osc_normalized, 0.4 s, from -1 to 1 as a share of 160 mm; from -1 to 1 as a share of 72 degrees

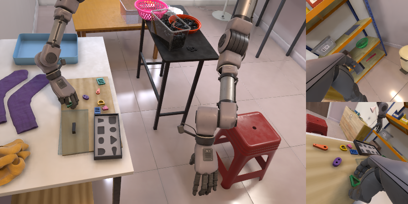R 188 -520 23, 0 0 -100, 66 75 0, 41, tips 16 19 124, 23 75 125, 5 74 125, -11 40 66, -27 38 59. L 622 -24 104, 0 0 -100, -100 0 0, 96, tips 15 12 123, 26 -105 124, 5 -106 125, -16 -106 122, -40 -102 103. Base. Camera 1082 -308 916, -71 14 -69, 8 99 12

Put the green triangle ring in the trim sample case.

[0.001, 0.002, 0.024, 0.000, 0.000, 0.000, 0.35, 0.000, 0.001, 0.003, 0.000, -0.007, 0.001, 0.000, -0.011, 0.000, 0.000, 0.000, -0.017, 0.000, 0.000, -0.015, 0.000, 0.000, 0.000, 0.000, 0.000, 0.000, -1.00, 0.000, 0.000, 0.000, 0.000, 0.000, 0.000, 0.000, 0.000, 0.000, 0.000, 0.000, 0.000, 0.000, 0.000, 0.000, 0.000, 0.000, 0.000]
